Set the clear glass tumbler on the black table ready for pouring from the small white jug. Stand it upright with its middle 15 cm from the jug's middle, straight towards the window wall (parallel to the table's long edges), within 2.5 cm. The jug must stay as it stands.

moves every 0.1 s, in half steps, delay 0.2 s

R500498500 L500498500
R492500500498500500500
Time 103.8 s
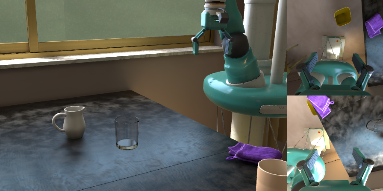C516 R554540527500600500401500486096e564463596 L649542516500600500401500485096e689469575

R480502498496502500500
R460508497492502500500
R436518495486504498500
R418528494480506498500
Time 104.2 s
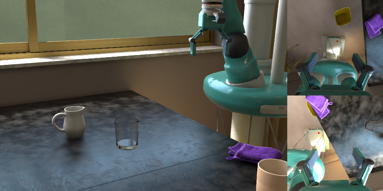C516 R549541527500600497401499486096e563463596 L649542516500600500401500485096e689469575

R406534494478506499500
R404538496478506501500
R404540494476506501500
R406544494476506501500
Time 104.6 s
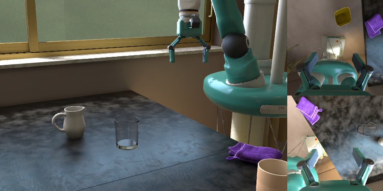C516 R527550525501598480400499491096e561464594 L649542516500600500401500485096e689469575

R406548496478506501500
R406552496478506501500
R408554494476506501500
R412558492476508501500
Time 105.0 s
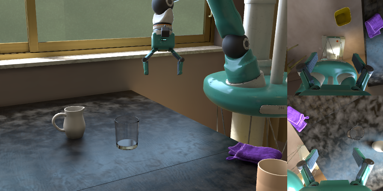C516 R510560524501594465400499495096e553469589 L649542516500600500401500485096e689469575

R416562490476508499500
R428564486478506499500
R440564479480506500500
R460552479484504500500
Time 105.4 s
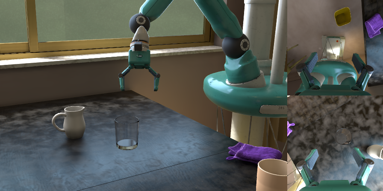C516 R490575522500586449400500501096e539480583 L649542516500600500401500485096e689469575

R482536480490502500500
R496518486494502500500
hold
hold
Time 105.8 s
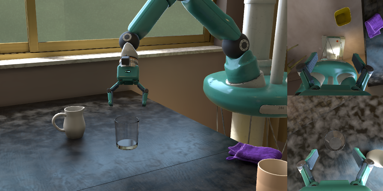C516 R486582518499582443400500503096e533487580 L649542516500600500401500485096e689469575

hold
hold
hold
hold
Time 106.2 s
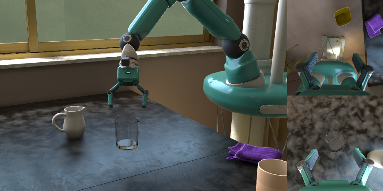C516 R486582518499582443400500503096e533487580 L649542516500600500401500485096e689469575

R502496500
hold
R500496500
hold
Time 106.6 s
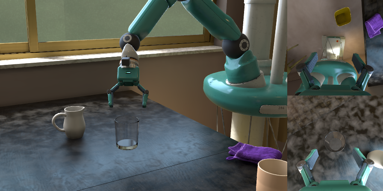C516 R486582518499582443400500503096e533487580 L649542516500600500401500485096e688469575

hold
R500506496
R500516488
R499534478
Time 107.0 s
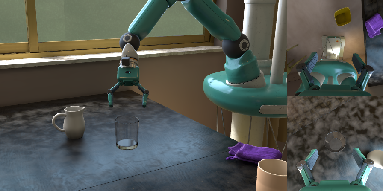C516 R486583518499582443400500503096e533488580 L649542516500600500401500485096e688469575

R499550466
R499554464498500502500
R497544470
R500532480
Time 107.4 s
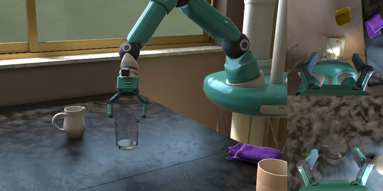C516 R486594511498582442400500502096e529495575 L649542516500600500401500485096e689469575

R500524484
R500514490
R500504496
hold
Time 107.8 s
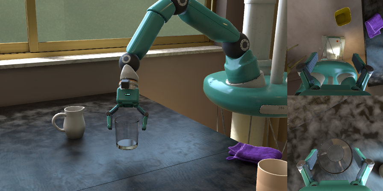C516 R486599507498582442400500503096e527500572 L649542516500600500401500485096e689469575

R500498502500500500460
R500498502500500500460
R500498500500500500460
R500496500500500500460
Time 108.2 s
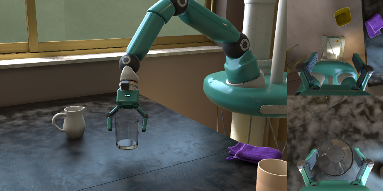C516 R486599507498582442400500503082e527500572 L649542516500600500401500485096e689469575

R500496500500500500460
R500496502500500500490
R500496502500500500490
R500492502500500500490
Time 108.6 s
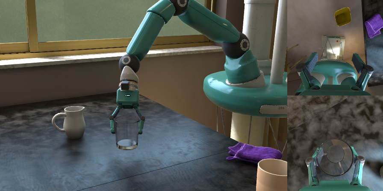C516 R486599507498582442400500503074e527500572 L649542516500600500401500485096e688469575

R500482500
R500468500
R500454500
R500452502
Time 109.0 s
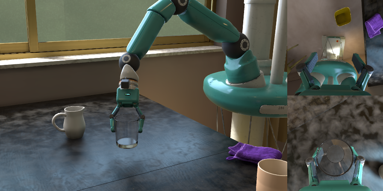C516 R486595507498582442400500503074e528498573 L649542516500600500401500485096e689469575

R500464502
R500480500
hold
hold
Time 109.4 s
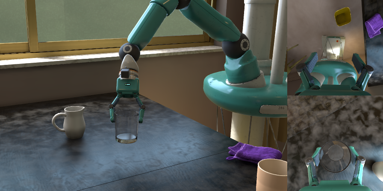C516 R486589507498582442400500503076e530494574 L649542516500600500401500485096e688469575

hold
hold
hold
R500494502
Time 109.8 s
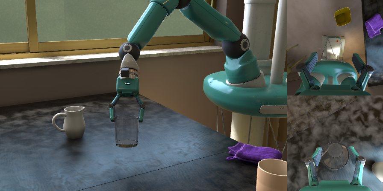C516 R486589507498582442400500503076e530494574 L649542516500600500401500485096e689469575

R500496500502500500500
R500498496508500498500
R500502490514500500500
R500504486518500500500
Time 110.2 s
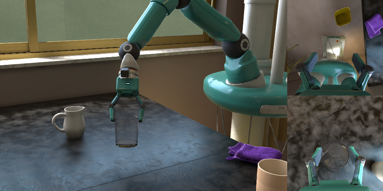C516 R486589507499583445400500503075e530494573 L649542516500600500401500485096e689469575

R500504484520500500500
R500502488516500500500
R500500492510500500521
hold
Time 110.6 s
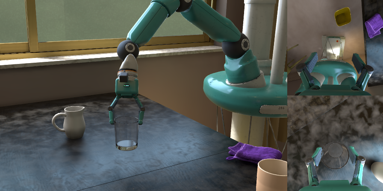C516 R485590504499590456400500502075e530497569 L649542516500600500401500485096e689469575

hold
hold
R500500502
hold
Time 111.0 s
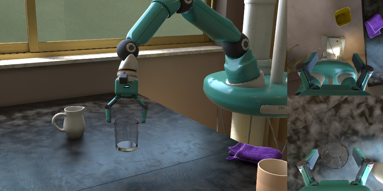C516 R485590503499591458400500502096e530498568 L649542516500600500401500485096e688469575

R502500500496500500500
R502506500484500500500
R500514502472502501500
R496522506476502501500
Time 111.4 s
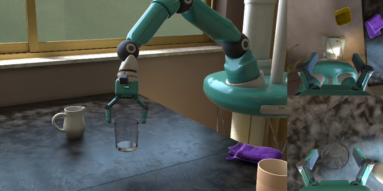C516 R486591503499589453400500502096e530498569 L649542516500600500401500485096e688469575

R496526504486500500500
R500524500
R502518500498500500500
R500508500
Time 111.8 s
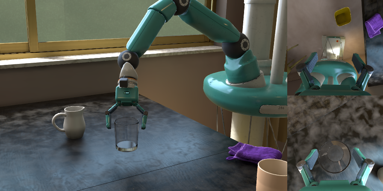C516 R485597504499582443400500503096e527500570 L649542516500600500401500485096e688469575

hold
hold
R500498500500500500460
R500498502500500500460
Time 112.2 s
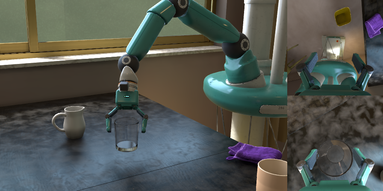C516 R485598504499582443400500503096e527501570 L649542516500600500401500485096e689469575

R500498502500500500460
R500496500500500500460
R500496500500500500460
R500496500500500500490
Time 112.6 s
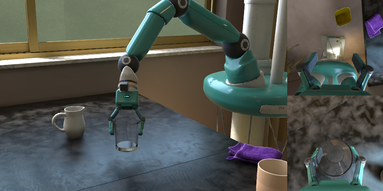C516 R485598504499582443400500503074e527501570 L649542516500600500401500485096e689469575

R500494502500500500490
R500488502500500500490
R500476500
R502460500
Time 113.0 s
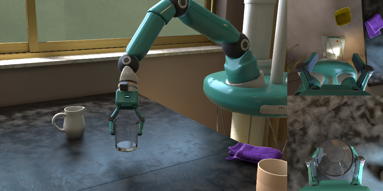C516 R485598504499582443400500503074e527501570 L649542516500600500401500485096e689469575

R500452502
R500458502
R500470500
hold
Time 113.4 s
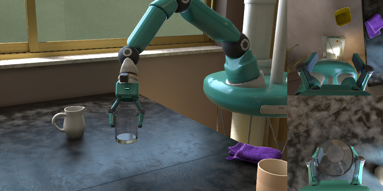C516 R485589504499582443400500503074e529496572 L649542516500600500401500485096e688469575

hold
R500496502
hold
hold
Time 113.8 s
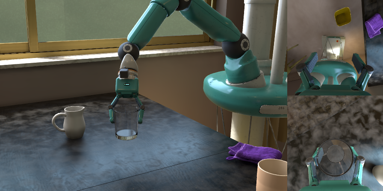C516 R485588504499582443400500503074e530495572 L649542516500600500401500485096e688469575

hold
hold
R500496502
hold
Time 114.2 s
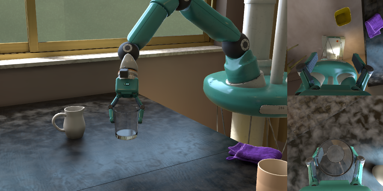C516 R485588504499582443400500503074e530495572 L649542516500600500401500485096e689469575

hold
R504496514500506500500
R507494528498512500500
R503492552498520500500
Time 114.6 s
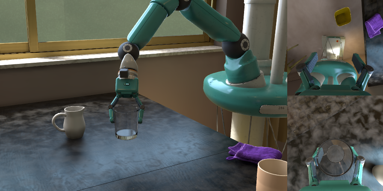C516 R486588505498582443400500505074e530494573 L649542516500600500401500485096e689469575

R494492570500528500500
R480494580502534500500
R466494579502536500500
R456494575500534500500
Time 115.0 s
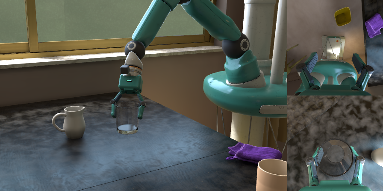C516 R483587520484582445404500528074e533488579 L649542516500600500401500485096e688469575

R452494573500532500500
R446494569500532500500
R443494565500532500500
R439496561500528500500
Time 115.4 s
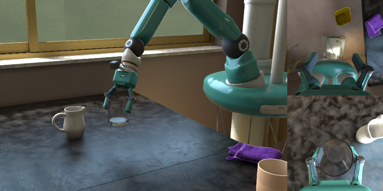C516 R473587534473582449412500548074e532486585 L649542516500600500401500485096e688469575

R435496559500526500500
R433496558500526502500
R431496556500524502500
R429496552502520500500
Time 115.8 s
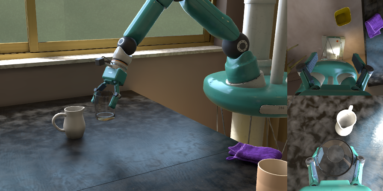C516 R458587548462582457425500567074e529488588 L649542516500600500401500485096e689469575

R427496546500518500500
R425500542500516500500
R423502538500512502500
R421504532500510502500
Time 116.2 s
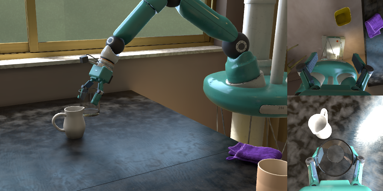C516 R444587557457582462433500575074e524495591 L649542516500600500401500485096e689469575

R419508524
R422516512500504500500
R432524504
R456530497
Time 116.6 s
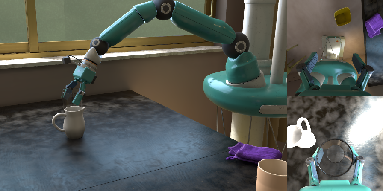C516 R425591562456582464437501578074e516510592 L649542516500600500401500485096e689469575

R478532495
R494522494
R500514498
R500504500
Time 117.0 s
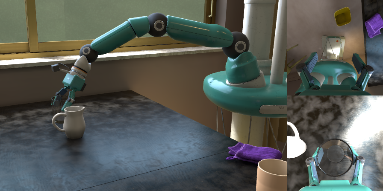C516 R420598561455582464438500578074e512522592 L649542516500600500401500485096e689469575

hold
hold
hold
R500500500500500502522
hold
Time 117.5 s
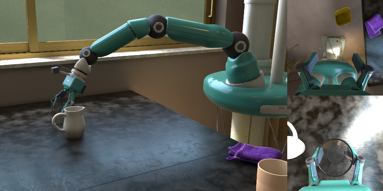C516 R420598561455582464438500578074e512523592 L649542516500600500401500485096e689469575

hold
R500498500
hold
hold
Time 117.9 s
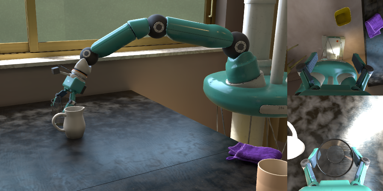C516 R420599561455582464438500578096e512522592 L649542516500600500401500485096e688469575

R502492502
R508484506
R514470514
R522454519
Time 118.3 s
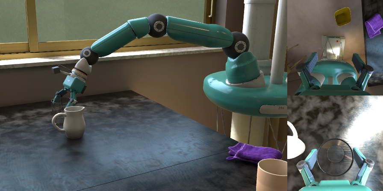C516 R421596562455582464438500578096e512520592 L649542516500600500401500485096e688469575

R529438525
R537422529
R539416529
R535418527500500498500
